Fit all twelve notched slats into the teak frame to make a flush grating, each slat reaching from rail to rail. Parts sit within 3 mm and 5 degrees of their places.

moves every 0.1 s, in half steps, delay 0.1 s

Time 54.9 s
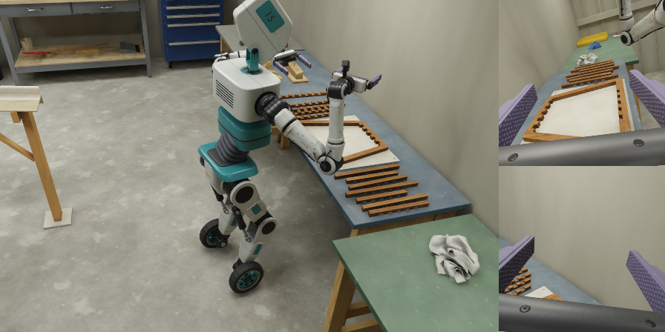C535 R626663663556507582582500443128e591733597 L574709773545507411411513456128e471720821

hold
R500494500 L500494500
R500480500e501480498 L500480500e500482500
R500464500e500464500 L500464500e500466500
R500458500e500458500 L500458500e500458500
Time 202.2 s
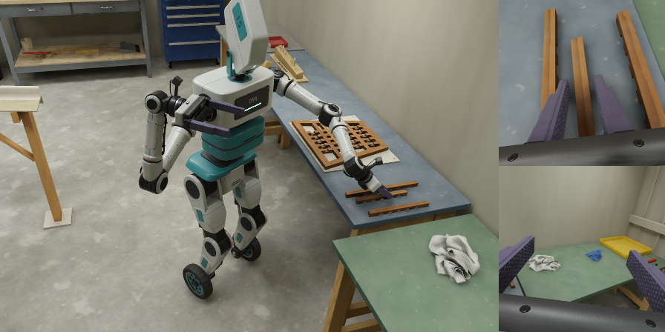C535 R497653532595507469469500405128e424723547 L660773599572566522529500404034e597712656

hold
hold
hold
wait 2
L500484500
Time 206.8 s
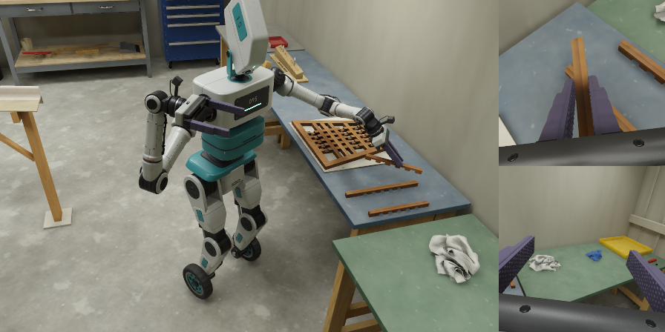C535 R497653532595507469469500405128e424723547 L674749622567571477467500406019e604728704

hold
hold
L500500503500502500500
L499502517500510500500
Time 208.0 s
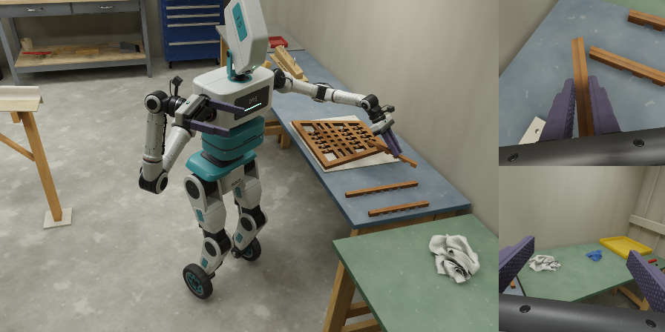C535 R497653532595507469469500405128e424723547 L680753648552572454434500425019e598721735

L515504572502522501500
L512504570500520500500e484478533
L508502572500520500500
L503500575500520500500
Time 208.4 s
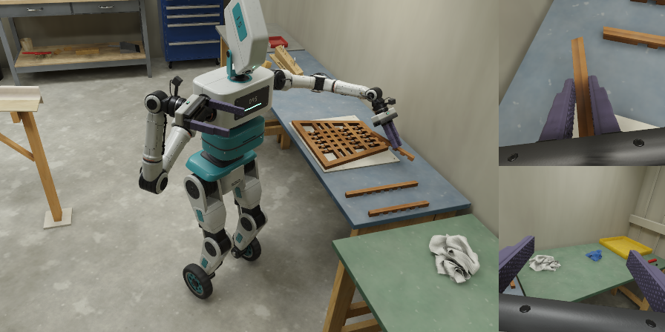C535 R497653532595507469469500405128e424723547 L684754664544572446422500437019e594714745

L496498578500520500500
L486496577500520500500e480498523
L478494579500520500500e478512519
L466496577500520500500e474524518
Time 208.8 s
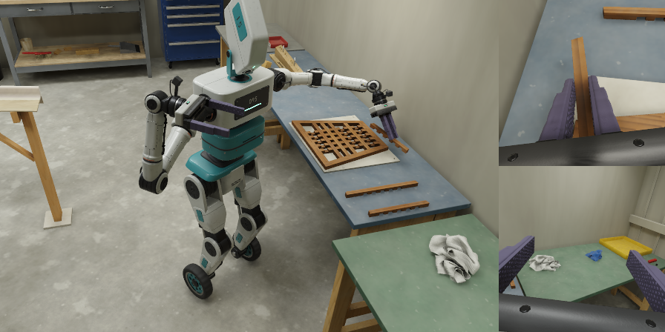C535 R497653532595507469469500405128e424723547 L683753681535572440414500450019e590711751

L456496577500520500500e471528518
L444500576500518500500
L435506571498516499500
L434524563497516500500
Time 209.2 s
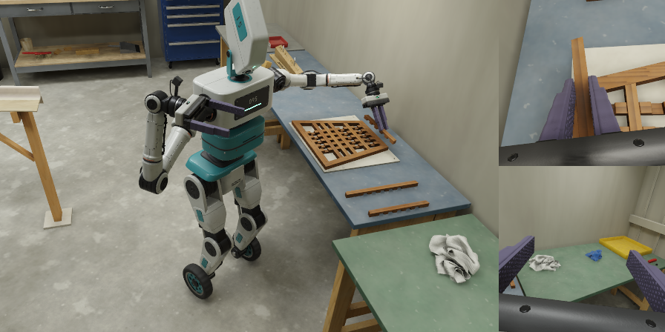C535 R497653532595507469469500405128e424723547 L674752699527571434407500463019e583717755

L440542552497514500500
L461548531497508500500
L486544512
L497526500
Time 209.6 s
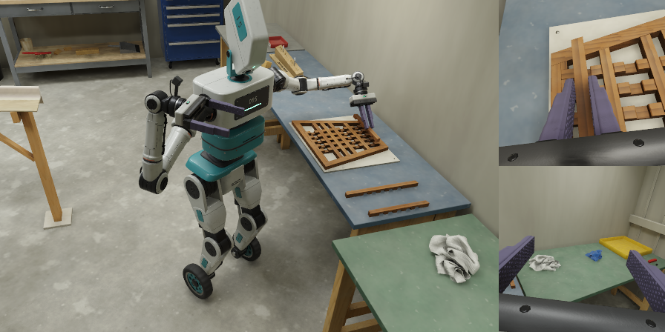C535 R497653532595507469469500405128e424723547 L662759710521568430404501471019e574726757

hold
L500502500500502500500
hold
L500500500
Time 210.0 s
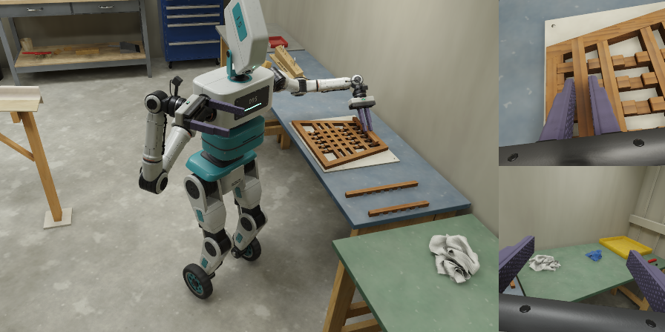C535 R497653532595507469469500405128e424723546 L662762710520569430404500472019e574727757

hold
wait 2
L500498500
hold
hold
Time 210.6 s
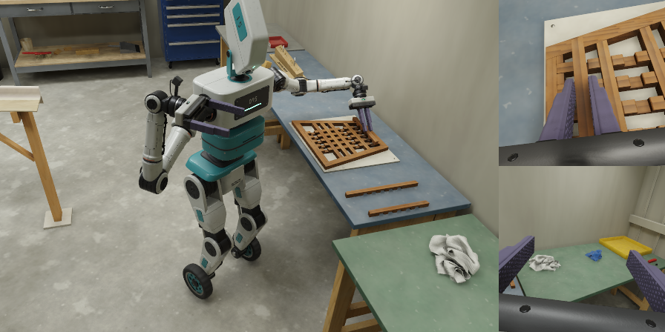C535 R497653532595507469469500405128e424723547 L662762710520568430404500472019e574726757

hold
L497508500
L497518500498498499500
L497520500
L498514499
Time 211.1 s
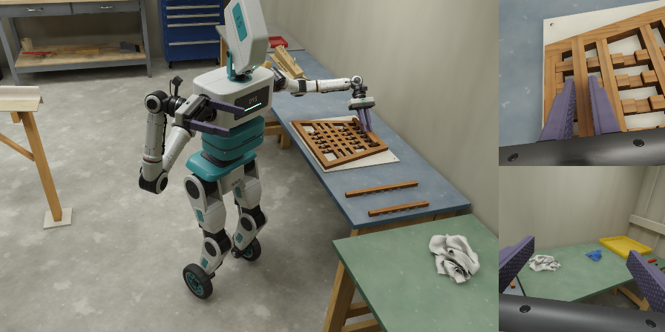C535 R497653532595507469469500405128e424723547 L662764710521568430404500472019e573728757

L501508496
L503504492
L502504494497500500500
L501506498496500499500
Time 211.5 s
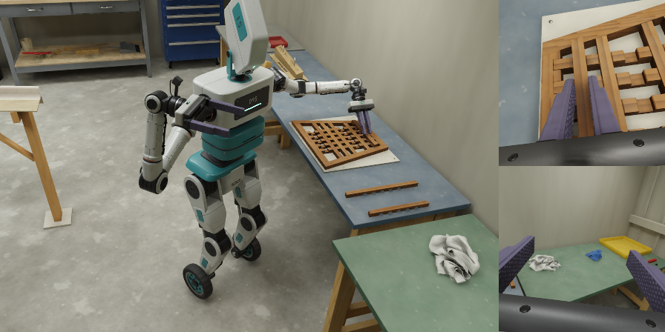C535 R497653532595507469469500405128e424723547 L661767710521568430404500472019e573729756

L500508500496500499500
L499508502
L499504502498500499500
hold
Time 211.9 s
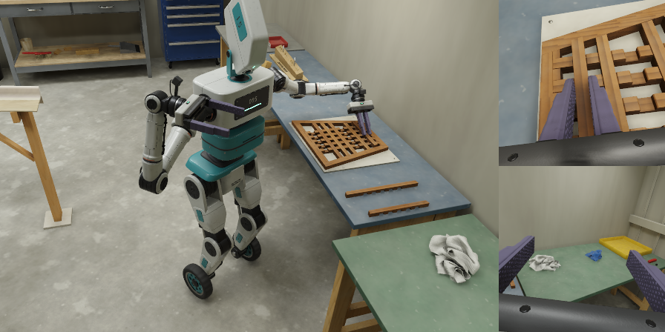C535 R497653532595507469469500405128e424723547 L662768710521566428404500472019e572730756

L500500500
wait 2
L502506501
L502510501
L502512501
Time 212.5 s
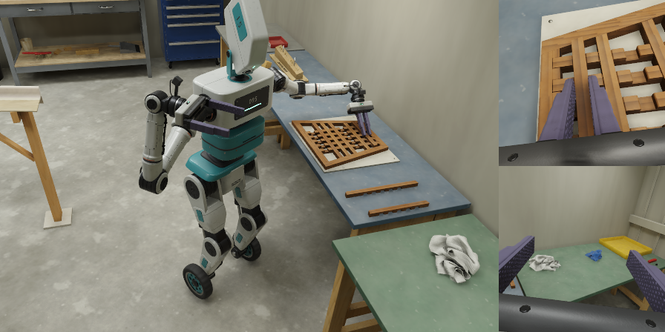C535 R497653532595507469469500405128e424723547 L662769710521566428404500472019e572730756

L500510500
L500506500
L500504500502500501510
hold
